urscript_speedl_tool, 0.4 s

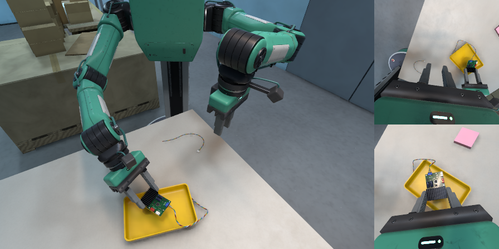R -112 536 296, 50 81 -31, -53 0 -85, 50. L 93 368 401, -6 100 5, -64 0 -77, 29. Camera 617, 0 67 74, 100 0 0

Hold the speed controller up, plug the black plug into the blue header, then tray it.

speedl(in_tool([-0.015, 0.000, 0.019, 0.00, 0.00, 0.00]), a=5) # right
rq_move(163) # right
speedl(in_tool([0.000, 0.000, 0.000, 0.00, 0.00, 0.00]), a=5) # left
rq_move(187) # left
